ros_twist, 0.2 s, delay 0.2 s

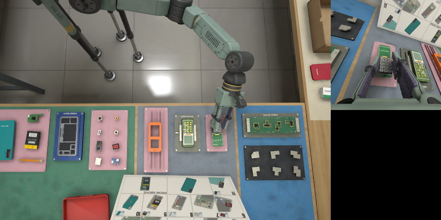R 906 139 46, 59 -57 -57, -51 -81 29, 31. Base. Camera 820 -65 775, -11 9 -99, 58 82 0

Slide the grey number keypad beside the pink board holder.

twist: {linear: {x: 0.000, y: 0.000, z: -0.012}, angular: {x: 0.00, y: 0.00, z: 0.04}}
gripper: {position: 0.029}
cmd_vel: {linear: {x: 0.000, y: 0.000}, angular: {z: 0.00}}
